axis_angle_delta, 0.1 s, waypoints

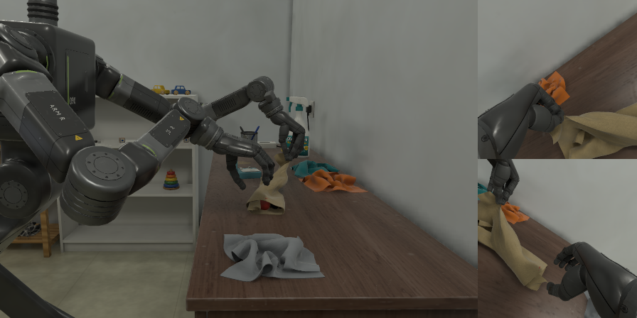R 506 -70 887, 30 11 -95, 95 0 30, 40, tips 15 20 124, 21 75 126, 4 75 125, -13 75 122, -27 77 109. L 637 172 903, -7 -8 -99, -100 1 7, 0, tips 14 -40 124, 20 -47 125, 4 -50 125, -12 -47 122, -28 -49 109. Base. Camera 429 -964 1108, 5 98 -18, 100 -4 1

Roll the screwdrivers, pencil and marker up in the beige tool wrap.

right position: -0.9 1.6 -0.4; rotation: 0.05 -1.00 0.05 9.6; gripper: 4.0; thumb: 0.0 0.0 0.0; index: 0.0 -0.1 0.0; middle: 0.0 0.0 0.0; ring: 0.0 0.0 0.0; little: 0.0 0.0 0.0
left position: -1.5 0.6 2.0; rotation: -0.79 -0.59 0.18 1.8; thumb: 0.3 -2.0 -0.8; index: 0.0 1.0 -0.4; middle: 0.1 0.6 -0.3; ring: 0.0 0.0 0.0; little: 0.0 0.0 0.0
base: 0.0 0.0 0.0
